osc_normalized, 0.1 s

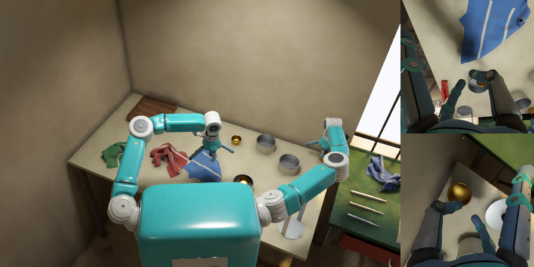R 508 -645 72, 8 -8 -99, -76 64 -12, 26, tips 0 -20 123, 94 0 111, 0 19 123, -94 0 111. L 397 -72 198, 0 0 -100, 98 18 0, 13, tips 0 13 123, 96 0 109, 0 -13 123, -96 0 109. Base. Camera -710 22 1460, 71 -3 -71, -4 -100 0

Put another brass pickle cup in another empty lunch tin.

[-0.001, -0.002, -0.032, 0.000, 0.000, 0.000, 0.58, 0.000, 0.000, 0.000, 0.000, 0.000, 0.000, 0.000, 0.000, 0.000, 0.000, 0.000, 0.000, 0.000, 0.000, 0.000, 0.000, 0.000, 0.000, 0.80, 0.000, 0.000, 0.000, 0.000, 0.000, 0.000, 0.000, 0.000, 0.000, 0.000, 0.000, 0.000, 0.000, 0.000, 0.000]
